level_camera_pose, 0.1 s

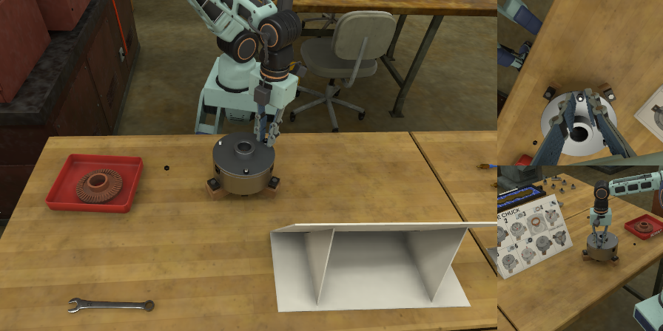R 79 579 654, 0 100 0, 79 0 -61, 20. Base. Camera 1583, 4 73 69, 100 -6 0
R520645413500600500579500439020 B500500500

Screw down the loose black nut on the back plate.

R519645414500600500592500462008
